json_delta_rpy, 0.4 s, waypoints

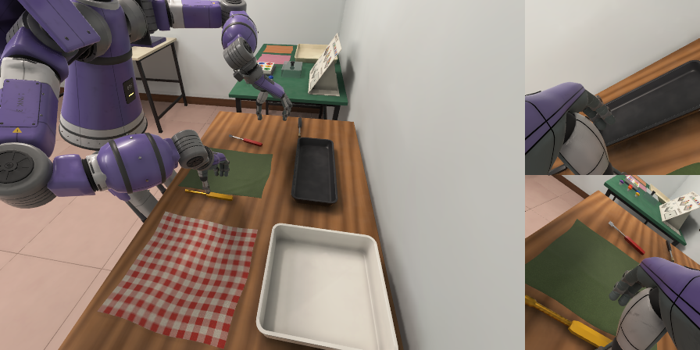R 350 -155 879, 0 0 -100, 8 100 0, 67, tips 15 6 124, 21 87 125, 4 89 125, -12 89 122. L 503 72 999, 0 0 -100, -98 -19 0, 70, tips 15 -5 124, 21 -89 125, 4 -91 125, -12 -90 122. Base. Camera 604 -685 1395, -13 74 -66, 98 17 0

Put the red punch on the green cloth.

{"right": {"position": {"x": 0.0, "y": 0.0, "z": -7.0}, "grip": 0.53, "thumb": {"thumb_x": -1.0, "thumb_y": 6.3, "thumb_z": 0.1}, "index": {"index_x": 0.0, "index_y": -7.0, "index_z": 0.1}, "middle": {"middle_x": 0.0, "middle_y": -9.0, "middle_z": 0.0}, "ring": {"ring_x": 0.0, "ring_y": -9.0, "ring_z": 0.0}}, "left": {"position": {"x": -31.4, "y": 34.5, "z": -36.8}, "rotation": {"roll": 0.3, "pitch": -0.2, "yaw": 16.9}, "grip": 0.66, "thumb": {"thumb_x": 0.0, "thumb_y": -3.0, "thumb_z": 0.0}, "index": {"index_x": 0.0, "index_y": 3.0, "index_z": 0.0}, "middle": {"middle_x": 0.0, "middle_y": 5.0, "middle_z": 0.0}, "ring": {"ring_x": 0.0, "ring_y": 3.6, "ring_z": 0.0}}, "base": {"forward": -0.1, "left": 0.0, "turn_left": 0.0}}
